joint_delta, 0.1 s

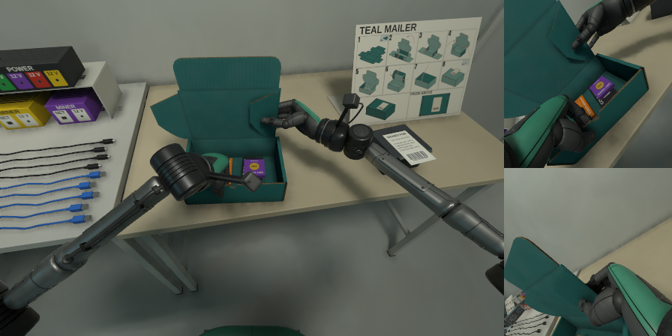R joints 44 38 -47 85 129 -23 2, 598 -32 930, -2 99 -16, 100 3 6, 2, tips 18 36 122, 22 52 125, 4 53 125, -12 54 119, -28 54 109. L joints 30 32 -44 126 14 -88 45, 443 72 840, 1 0 -100, -99 16 -1, 0, tips 15 -38 125, 21 -55 126, 5 -52 124, -13 -49 122, -28 -49 109. Torso joints 232. Base. Head 0 42. Camera 142 0 1279, 64 0 -77, 0 -100 0

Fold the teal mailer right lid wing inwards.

R501501493500498502505498t498529486i498480489m501484491r501498499l500498499 L500500500499500501500502t500501500i500499500m500499500r500497500l500496500 B500500500 E501500
